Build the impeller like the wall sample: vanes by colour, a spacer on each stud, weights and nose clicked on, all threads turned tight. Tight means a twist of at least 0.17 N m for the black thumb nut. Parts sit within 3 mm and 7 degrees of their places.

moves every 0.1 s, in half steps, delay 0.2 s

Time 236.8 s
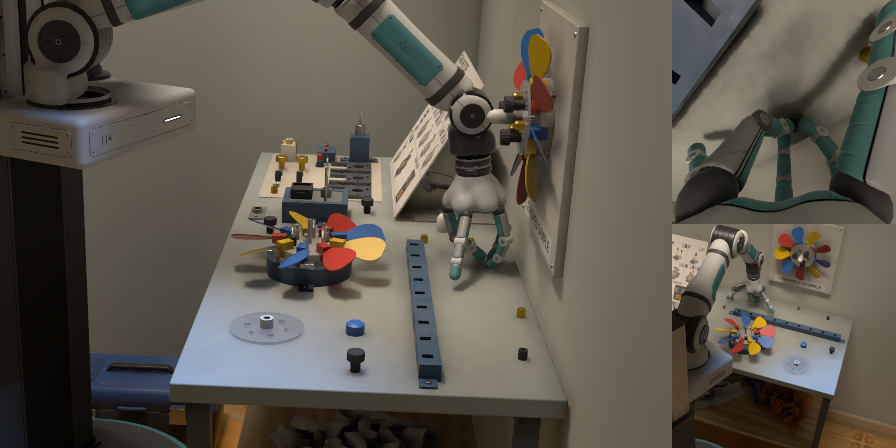C518 R563645668512599498599488489026t500507636i613463629m517523646r484523646l387463629e474521672

hold
Rm498498500r502498500
hold
Rm499498500r502498500
Rm499498500r501498500
Rm499498500r501498500
Rm498498500r501498500
Rm498498500r502498500
Rm498498500r502498500
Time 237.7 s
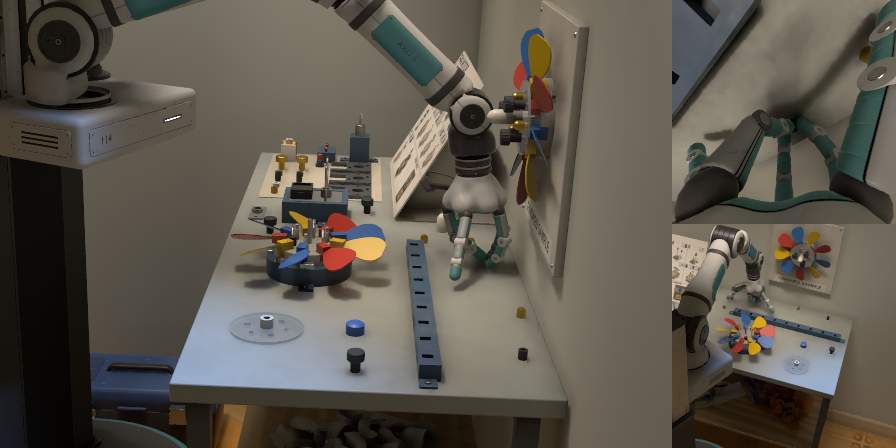C518 R563645668512599498599488489021t500507636i613463629m514520646r486519646l387463629e474521672

Rm498498500r502498500
Rr502498500
Rm498498500
Rt500500499m498498500r503498500
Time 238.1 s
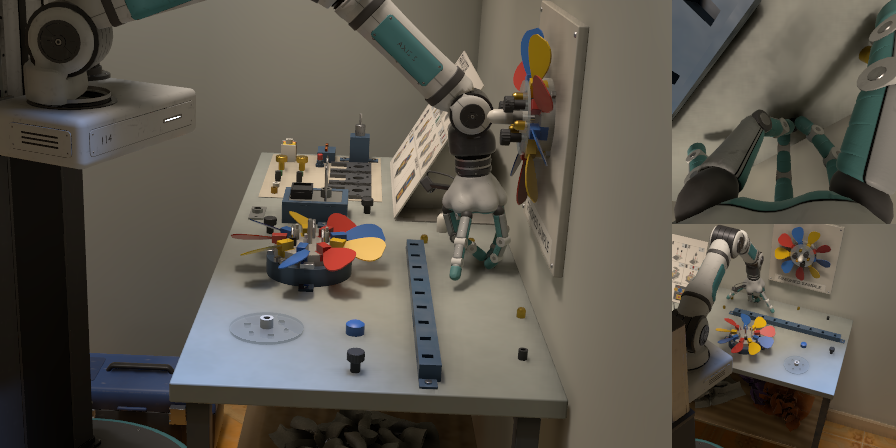C518 R563645668512599498599488489018t500507636i613463629m513518647r487517647l387463629e474521672

R497498500
R495498504r504499500
R490496507t500501500m497499500r504499500
R483496513
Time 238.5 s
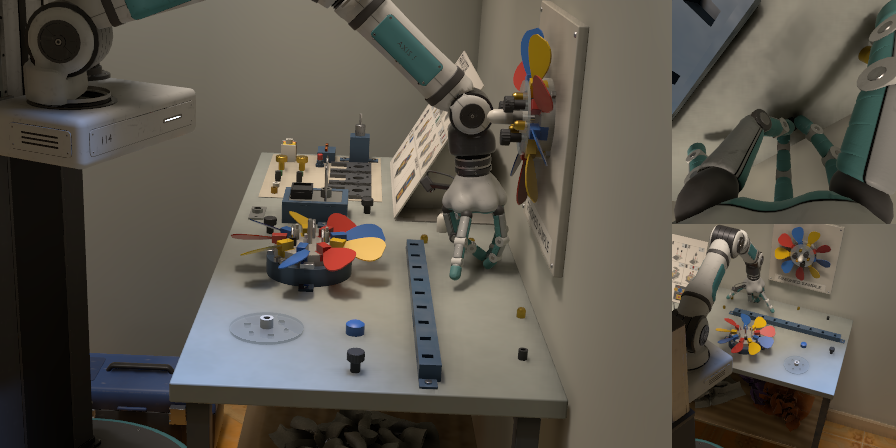C518 R563644668512599498599488489016t500507635i613463629m513517647r488516647l387463629e473521672

R477498518
R476498519
R476498519
R479500515
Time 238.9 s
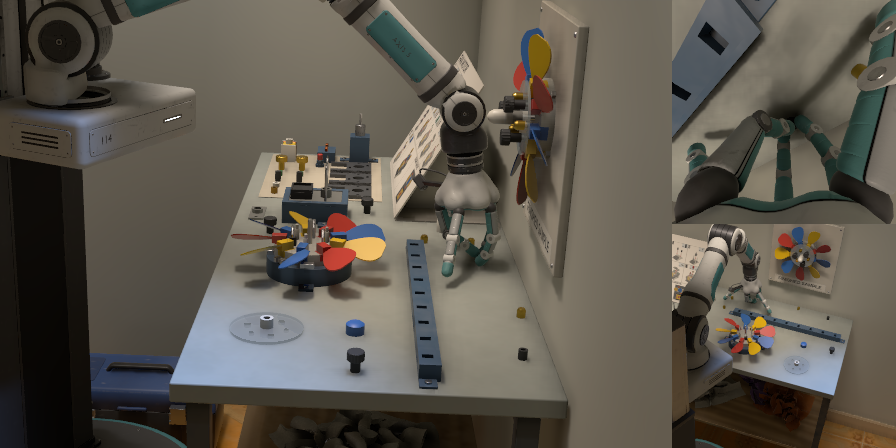C518 R559644672512599498599488489017t500508636i613463629m514517648r488515648l387463629e472518674

R486500509
hold
hold
hold
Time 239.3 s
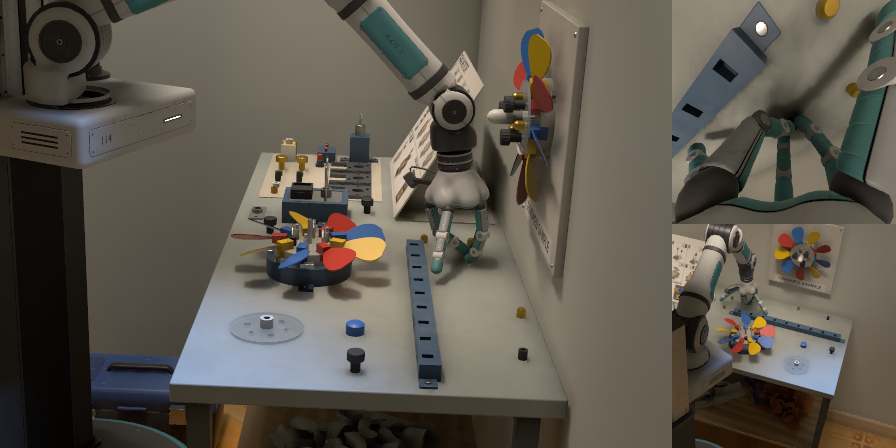C518 R556644674512599498599488489016t500508636i613463629m513517648r489515648l387463629e471516675

Rm502502500r498502500
hold
hold
Rm501503500r499503500
Rm501503500
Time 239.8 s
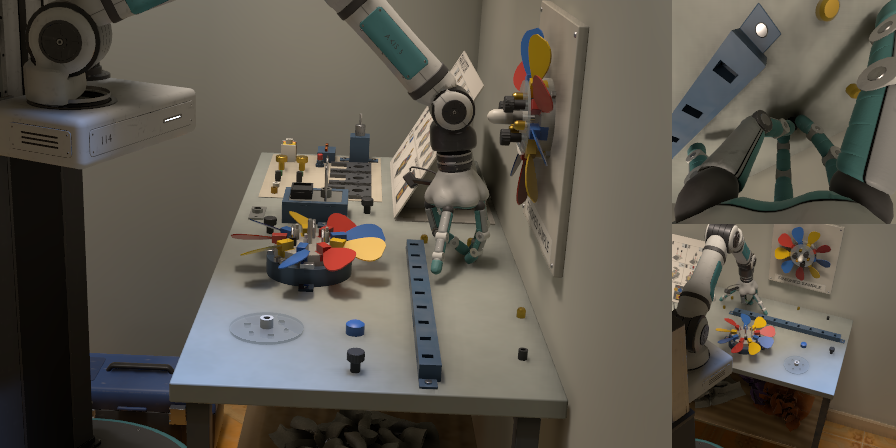C518 R556645674512599498599488489019t500508636i613463629m515518648r487516648l387463629e471516675

Rr499503500
Rm501502500r499502500
Rm501502500r498502500
Rm501502500r498502500
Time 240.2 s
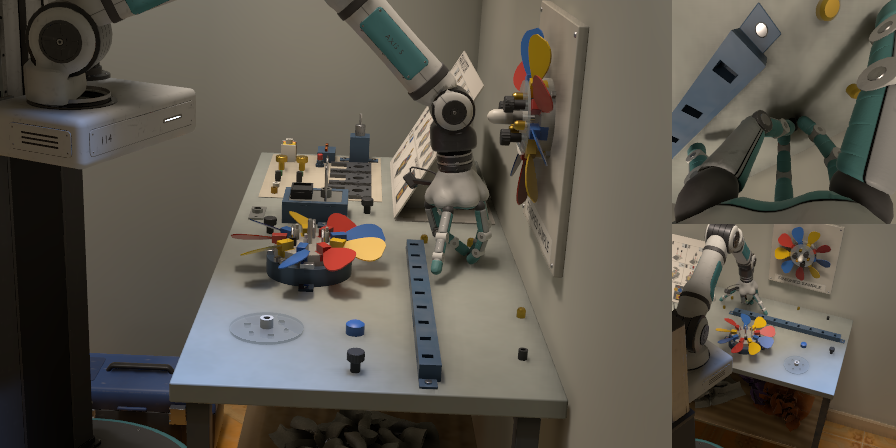C518 R556645674512599498599488489025t500508636i613463629m517522648r485520648l387463629e471516675

Rm501502500r498502500
Rr499502500
Rt500499500m500501499r499502499
hold
R497494500m500500499
R497488500
R498482499
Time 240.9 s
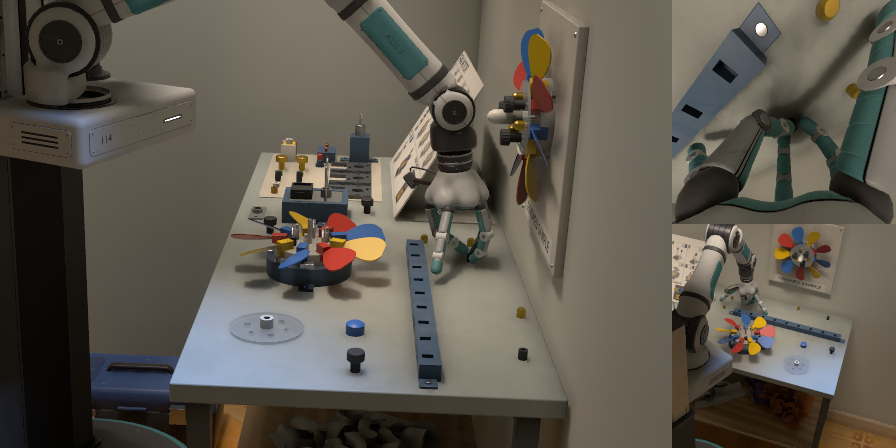C518 R556644674512599498599488489027t500507636i613463629m517524647r484522647l387463629e471516675

R498476499
R498476499
R497480500
hold
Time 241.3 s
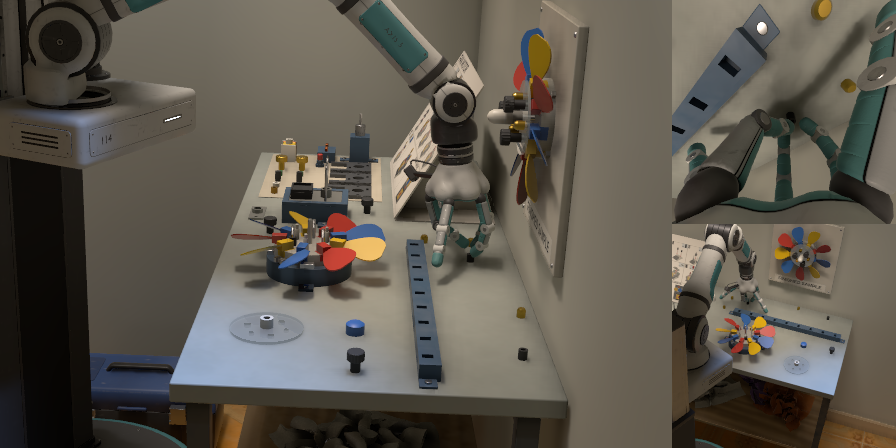C518 R556640674512599498599488489027t500507636i613463629m517524647r483523647l387463629e469513675

R498496499
hold
hold
R501488498500498503500t500486507m495493500r504494500
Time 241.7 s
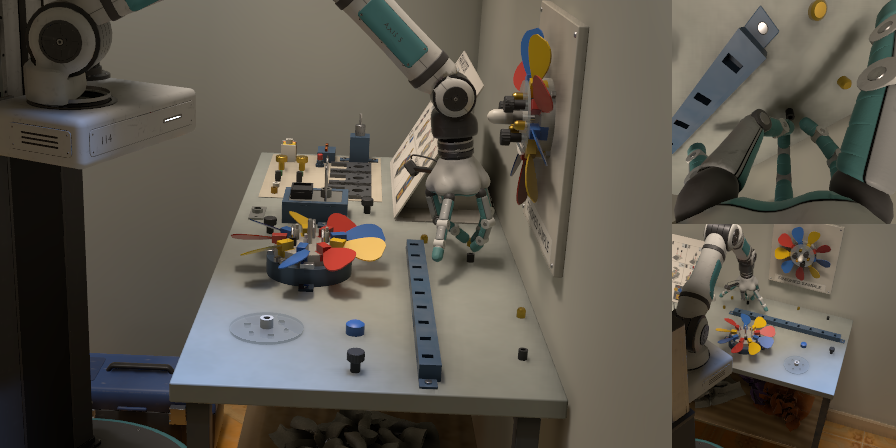C518 R557639674512599498599488489027t500507636i613463629m517524647r483523647l387463629e469513675

R507480498501496506500t500468511m497496500r502497500
R517484497502492511500t500468509m500500499r500501500
R522494497501490516500t500478504m503504499r497504500
R520498497500492513500m503504500
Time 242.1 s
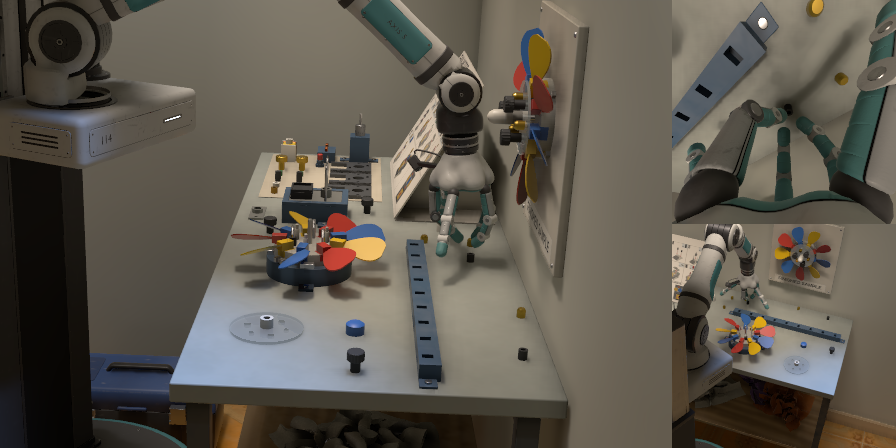C518 R558637674507600499599493492030t500480646i613463629m514520647r485520647l387463629e470515675

R511498498501494508500
hold
hold
R498496499500500500500
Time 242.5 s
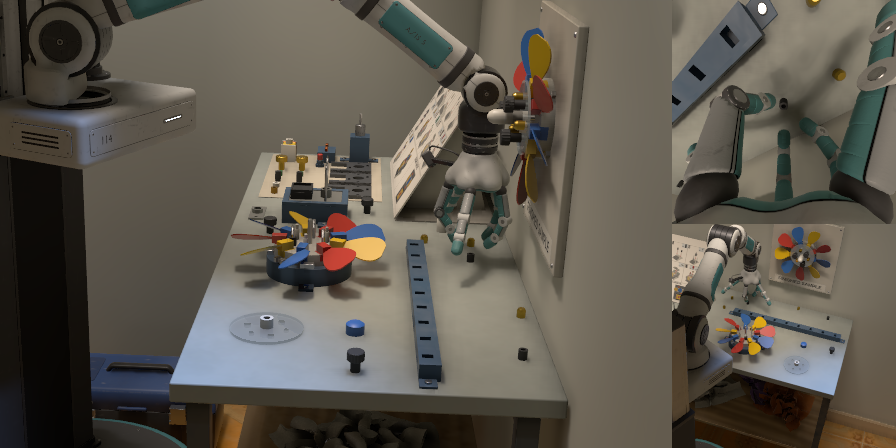C518 R561637673500600500600500497043t500471647i613463629m517524647r483523647l387463629e474521674

hold
hold
R494504501t500502500m499498500r501498500
R494512501t500505500m497496500r503496500
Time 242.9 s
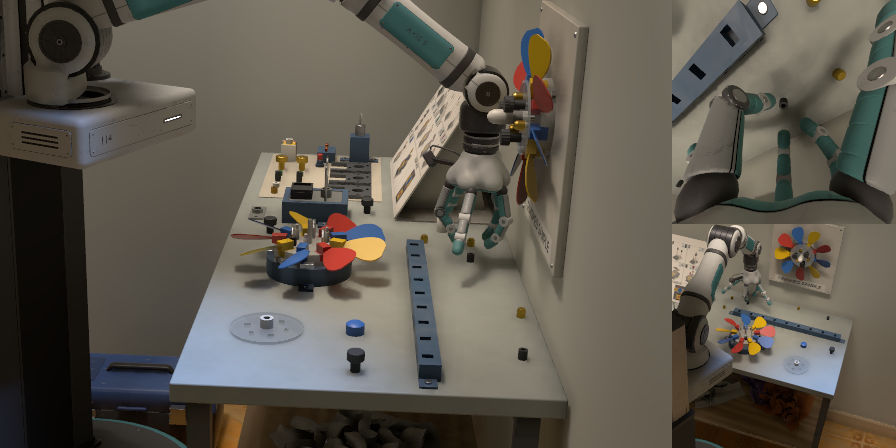C518 R562637673500600500600500497043t500470647i613463629m517524647r483524647l387463629e474522674

R494520501t500505500m497496500r503496500
R497526500t500505500m497496500r504496500
R497526500t500505500m497496500r504496500
R498520499t500505500m497496500r503495500
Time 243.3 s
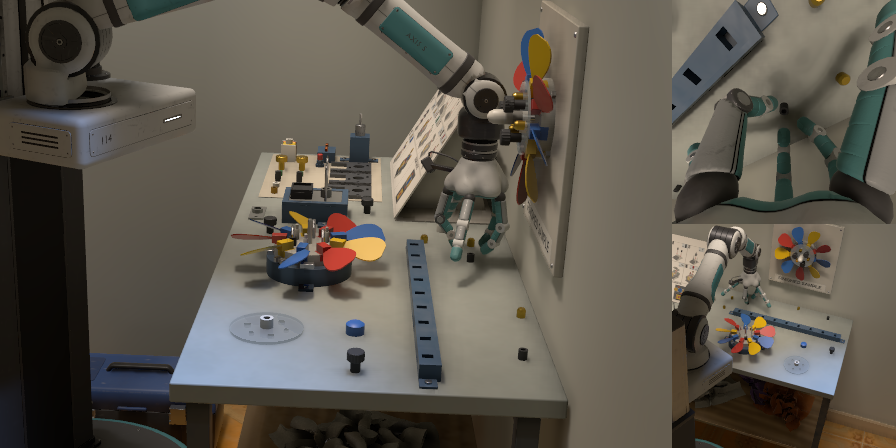C518 R561642674500600500600500497031t500477647i613463629m514519647r486519647l387463629e475524674

R498508499t500505500m497495500r503495500
R497502498t500505500m497495500r503495500
Rt500505500m496495500r504495500
Rt500505500m496495499r504495499
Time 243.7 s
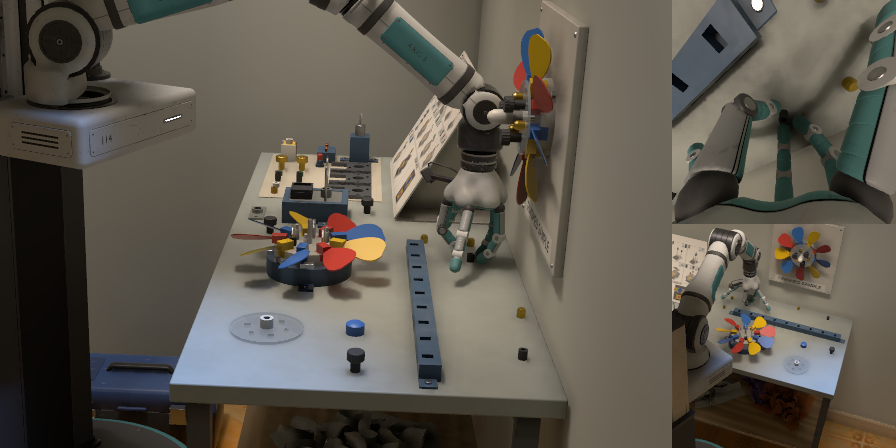C518 R561644673500600500600500497018t500483647i613463629m511514647r490514647l387463629e475525674

Rt500505500m496495499r504495499
Rt500505500m496495500r504495500
R497492500t500501499m499499499r501499499
R497472500t500505496i498501502m497496496r503496496l502501502
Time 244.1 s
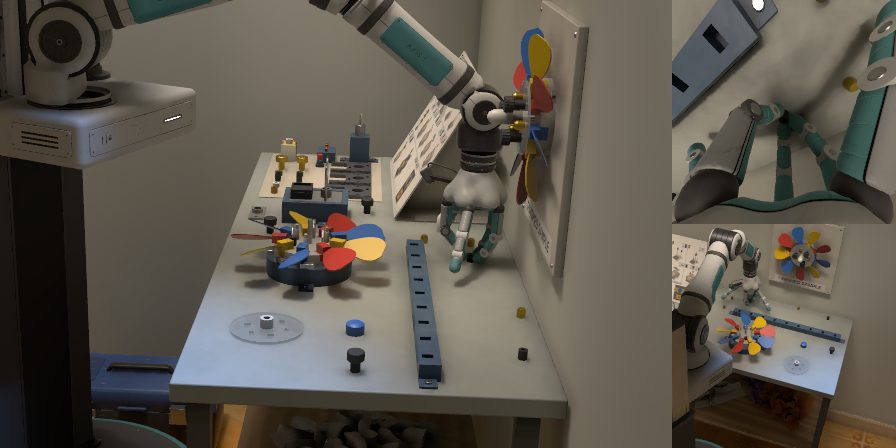C518 R561644673500600500600500497009t500487648i613463629m508510648r493510648l387463629e475525674

R496446499t500509494i494502505m495493494r505493494l506502505
R484416498500496500500t500511493m494492494r506492494
R468402493500492500500t500510494i494502505m494493495l506502505
R438418489500484500500i494502505l506502505
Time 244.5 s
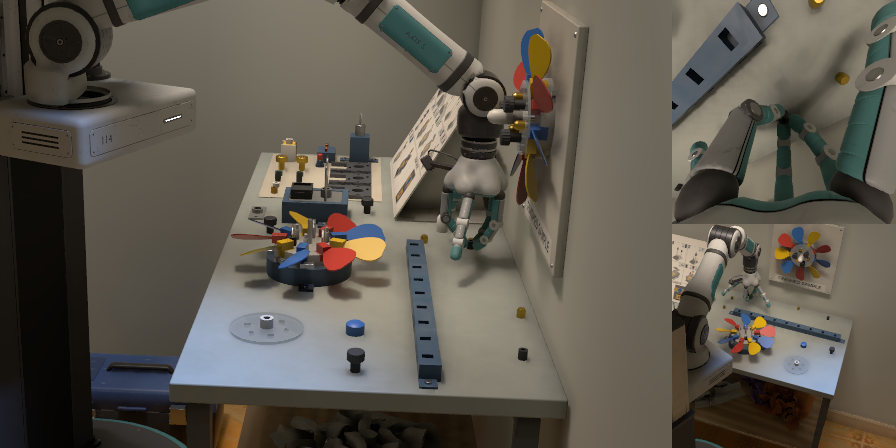C518 R560634673500600500600500498008t500488646i608465633m507509646r493509646l392465633e472518674

R412446485500478500500i494502505l506502505
R393472483500472500500i494502504l506502504
R383490480502470501500t500509495i494502504l506502504
R378498480500470503500i493502504l507502504
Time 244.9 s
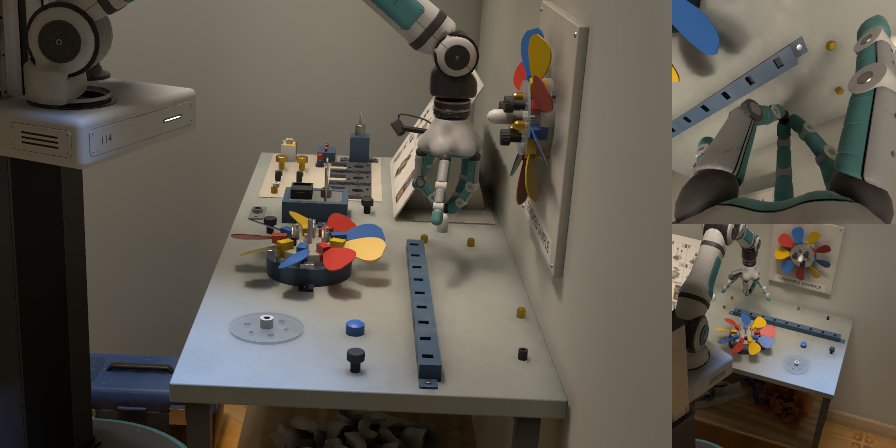C518 R543621670501600500599499514007t500488646i601467638m507509646r493509646l399467639e459499673

R378498480499468502500i493502504l507502504
R378498480499468502500i493502504l506502503
R380498481499470502500i494502503r506493495l505502503
R387498484502472501500
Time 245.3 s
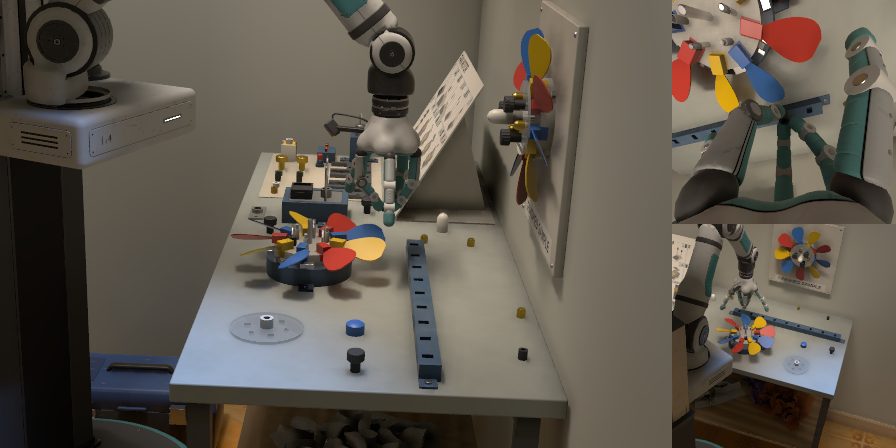C518 R517621666501600500593499537007t500488646i593469643m507509646r493509646l407470643e445486671

R400498483502476501500l503501501
R428500486499482502500
R456500492499488502500
R480504497
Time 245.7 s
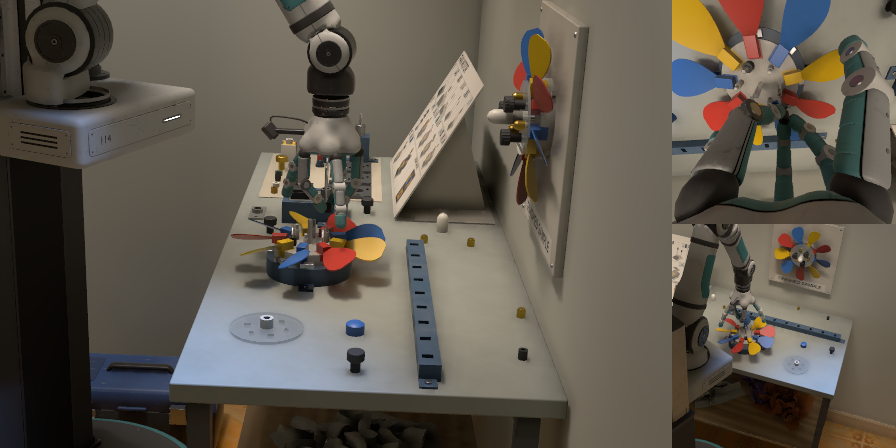C518 R496621662501600500585499553007t500488646i590471645m507509646r493509646l411471645e433479670

R493508500
hold
R498502499
hold
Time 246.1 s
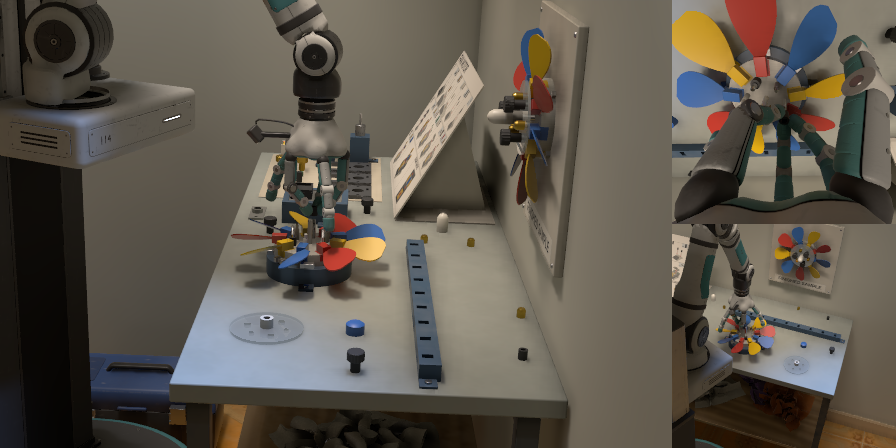C518 R494623662500600500584500555007t500488646i590471645m507509646r493509646l411471645e432479670

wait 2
R497500500
R497502500
R497506500
R498506499
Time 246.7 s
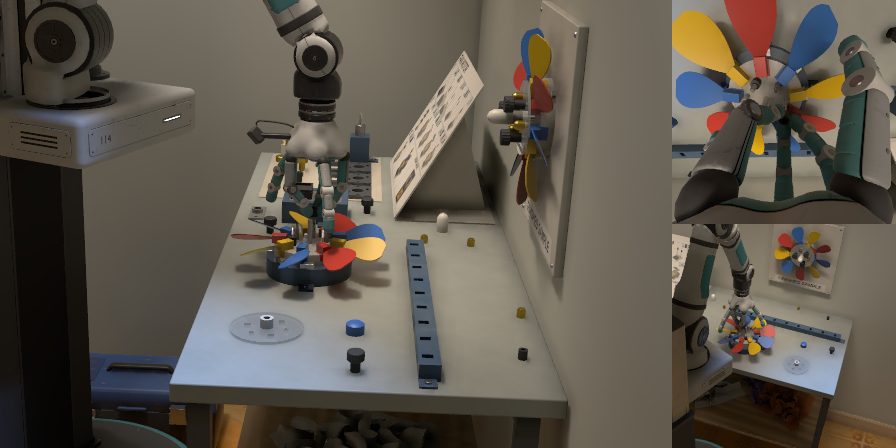C518 R494623662500600500584500555007t500488646i590471645m507509646r493509646l411471645e433479670

R498506499
R498506499
R497504500
hold
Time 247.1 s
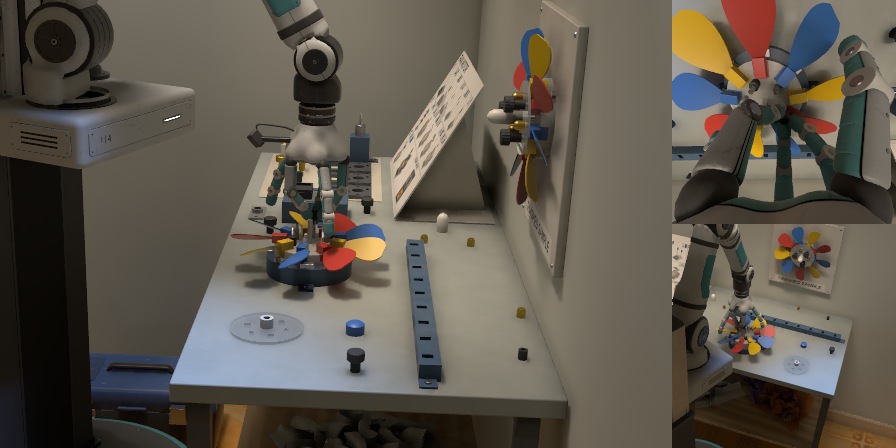C518 R494625662500600500584500555007t500488646i590471645m507509646r493509646l411471645e434480670

hold
hold
R498508499
R498516499
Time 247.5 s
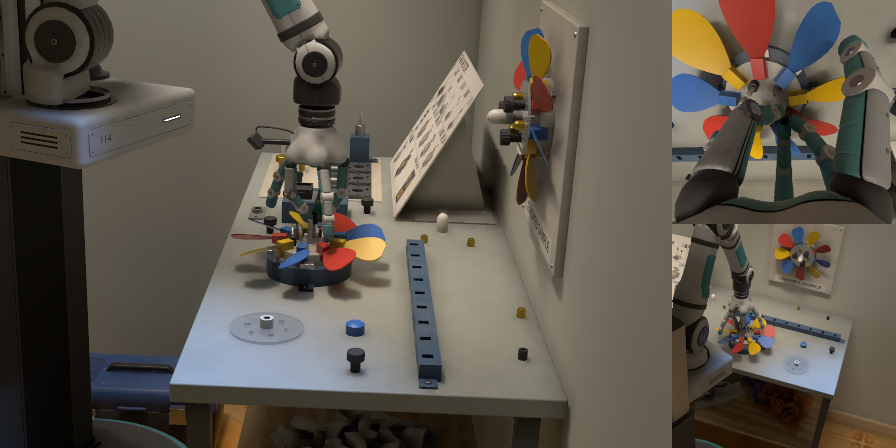C518 R494625662500600500584500555007t500488646i590471645m507509646r493509646l411471645e435480670

R498516499
R498512499
Rm493493495
hold
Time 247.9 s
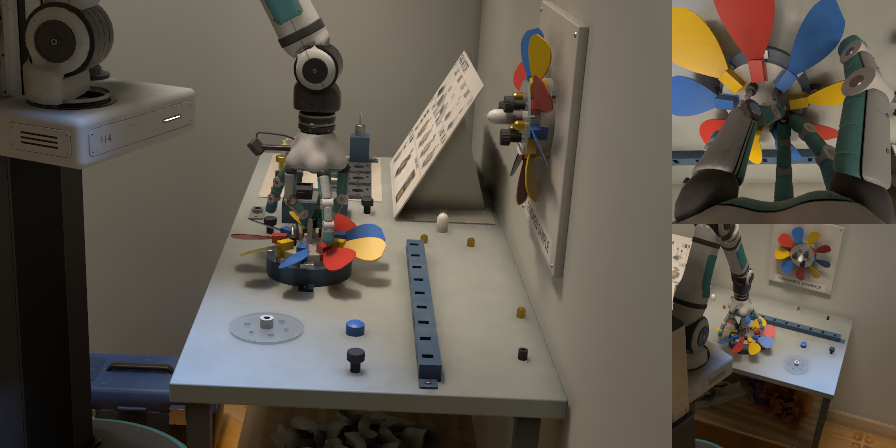C518 R494628662500600500584500555007t500488646i590471645m507509646r493509646l411471645e437482670

hold
Rt500508496m494494495r505494496
Rt500503498m497497498r502498498
Rt500500499m501500500r500501500
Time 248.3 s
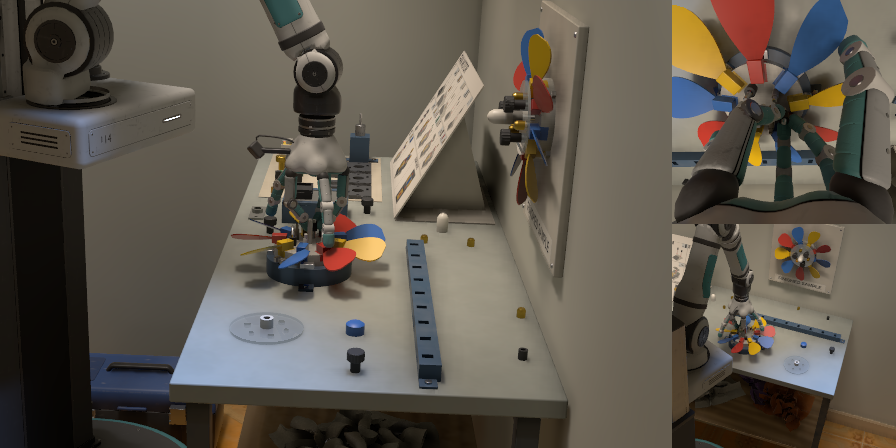C518 R494629662500600500584500555007t500488646i590471645m507509646r493509646l411471645e437482670

Rt500499500m501501500
Rr500501500
Rt500499500m500501500r499501500
Rt500498500i502500499m501502500r498502500l498499499
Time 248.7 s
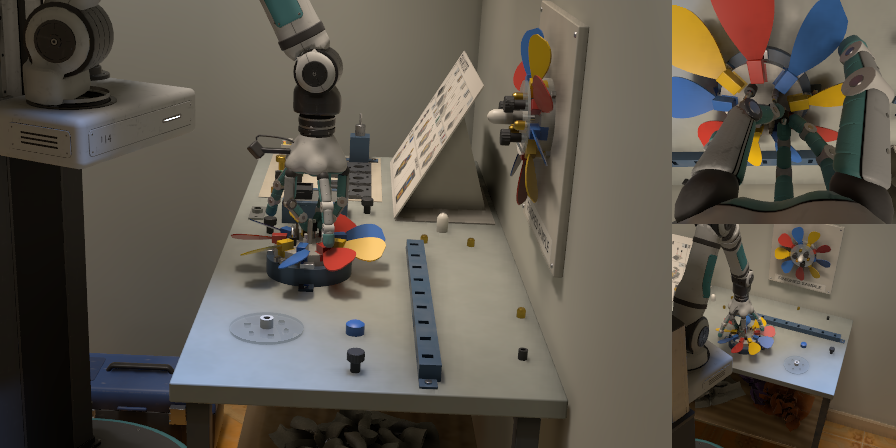C518 R494629662500600500584500555011t500486646i590471645m509511646r493510646l411471645e437482670

Rt500494500i507498497m503505500r495506500l493498497
Rt500491500i514495492m505508500r494509500l488496493
Rt500489500i514495491m507510500r493511500l487496492
Rt500490501i511496492l487496491
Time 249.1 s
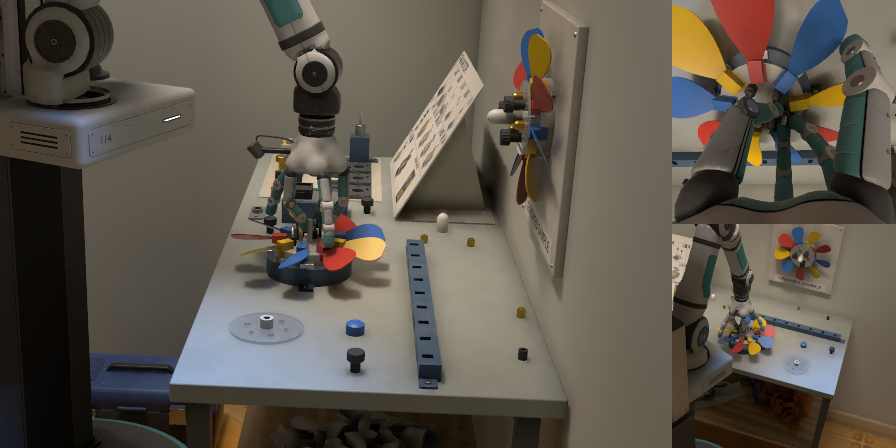C518 R494629662500600500584500555019t500482646i594469643m510514646r490513646l407470643e437482670

Rt500491502i510497492r497504501l490497493
Rt500493502i507498494l492497494
Rt500494501i505499496l495498495
Rl497499497
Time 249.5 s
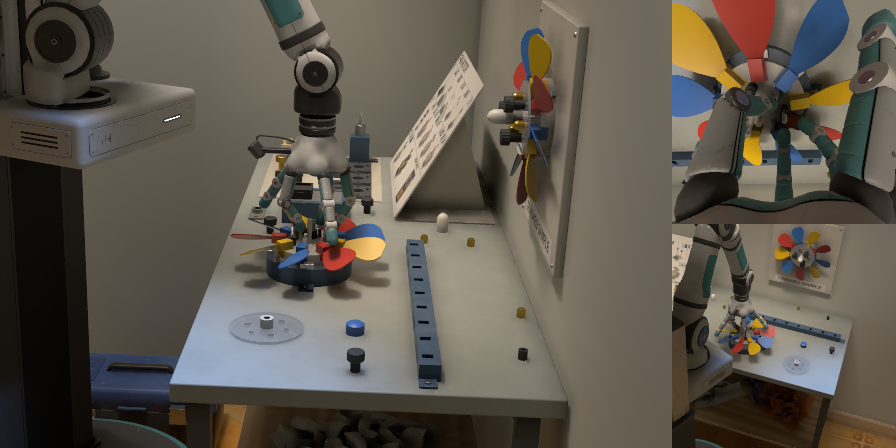C518 R494629662500600500584500555039t500473646i609464633m516522646r484522646l392465633e437482670

hold
Rt500499500
R497496500t500501500l498499498
R497492500t500502500
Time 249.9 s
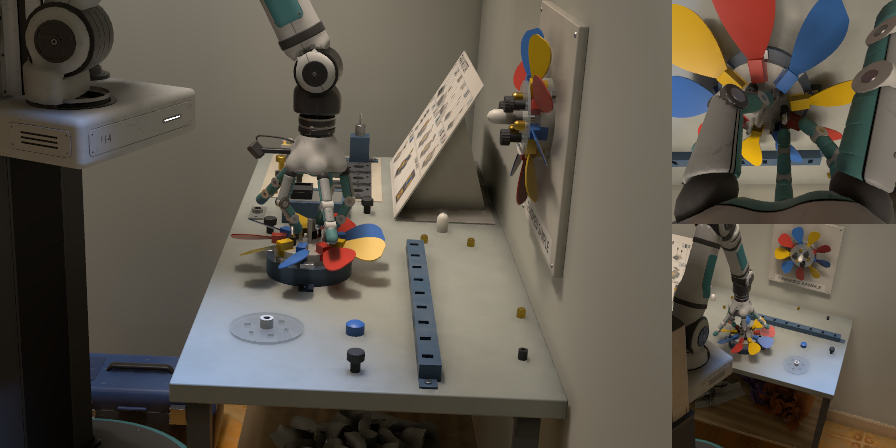C518 R494629662500600500584500555043t500468647i613464630m516522646r484522647l390464632e437482670

R497478500t500503500
R498462499l496499496
R504456491501502498500t500503499
R512460477501504498500
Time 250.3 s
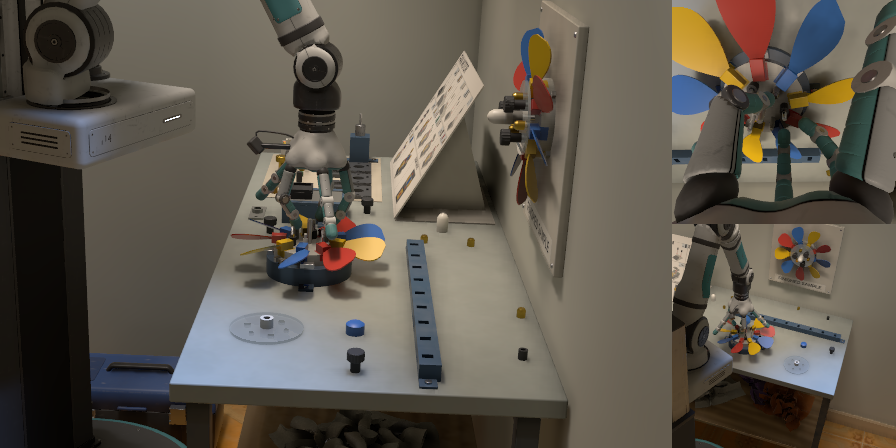C518 R494625662500600500584500555041t500470647i613464630m516522646r484522647l391464632e434480670

R531476455500508497500l497499498
R547490433499512494500
R560498415500514493500l498499498
R567498406500516493500
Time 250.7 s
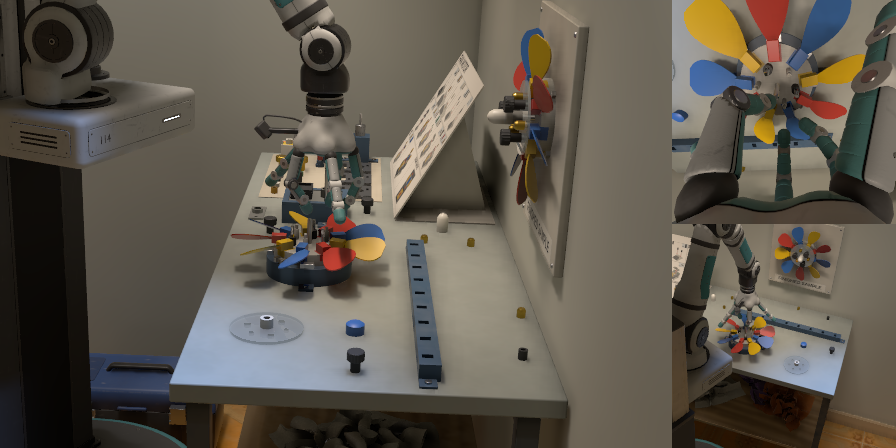C518 R501619654502600500587498550040t500471646i613464630m516522646r484522647l389464631e434480667

R570498402502518491500l499500499
R570498402502518491500
R567498403502516491500
R567498403500516490500
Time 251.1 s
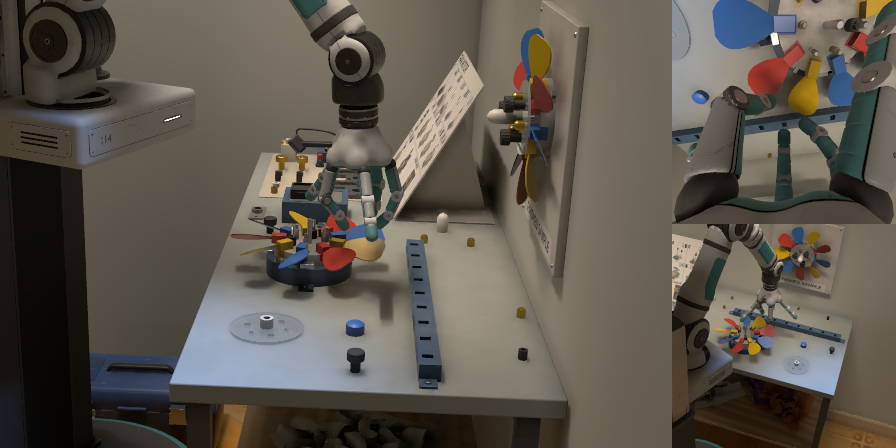C518 R516619633508600501592492538040t500471646i613464630m516522646r484522647l388464630e442487657

R568498401500518490500
R570498402502518491500
R569500404502516491500
R569500404502516491500
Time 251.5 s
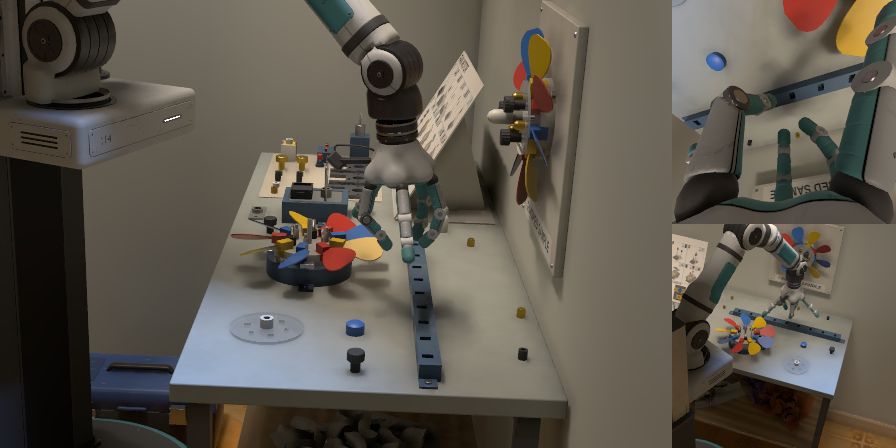C518 R534619609514599501596486525040t500471646i613464630m516522646r484522647l387464629e450496647

R570508402502518491500
R570520402502518491500
R564542410502516491500
R558562418502514491500
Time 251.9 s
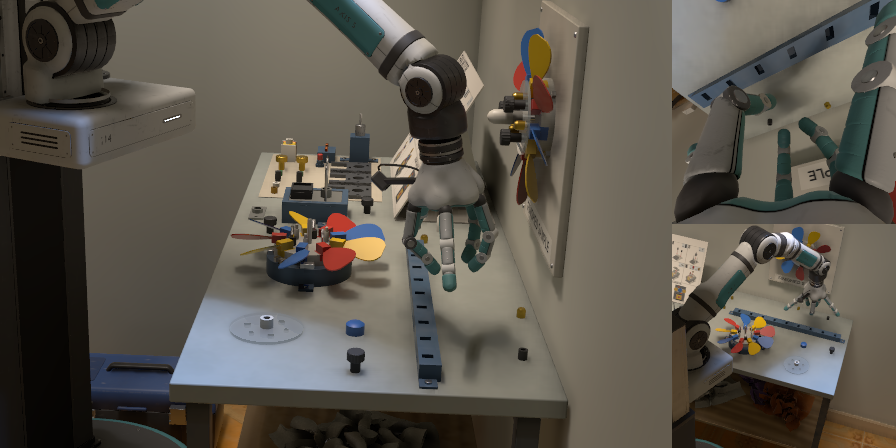C518 R548622591519598501597481513040t500471646i613464630m516522646r484522647l387464629e458513636

R542566439503510492500
R526558462502506494500
R513540482
R504524495498502499500
